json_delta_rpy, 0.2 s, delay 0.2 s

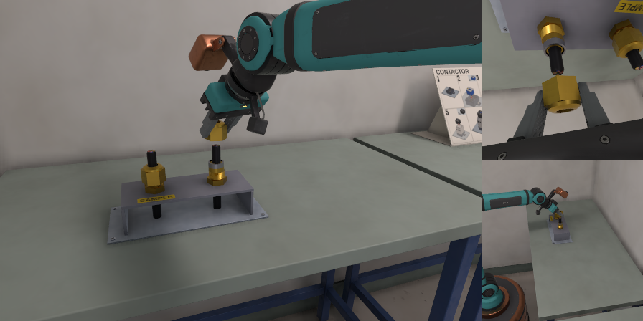R 552 298 184, 58 37 -73, -54 84 0, 40. Camera -74 308 350, 93 -9 -35, -10 -100 1

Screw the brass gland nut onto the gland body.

{"arm": {"position": {"x": 0.2, "y": 0.1, "z": -13.3}, "grip": 0.00}}
